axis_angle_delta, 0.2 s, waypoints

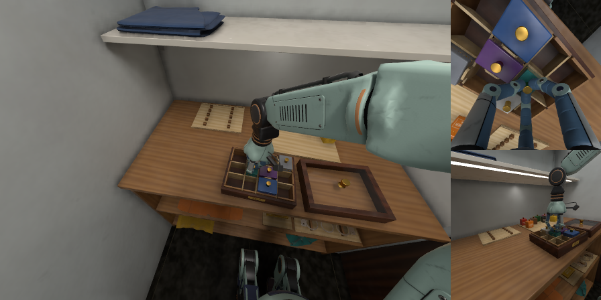R 383 165 79, 0 0 -100, -13 99 0, 8, tips 0 -9 145, 11 7 145, -11 7 145. Base. Camera 66 222 560, 62 10 -78, 16 -99 0

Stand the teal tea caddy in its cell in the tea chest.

position: 0.0 0.0 0.0; rotation: 0.44 -0.83 0.34 0.4; gripper: 2.3; thumb: 0.0 -1.0 0.0; index: 0.7 0.4 0.0; middle: -0.8 0.4 0.0
base: 0.0 -0.1 0.0
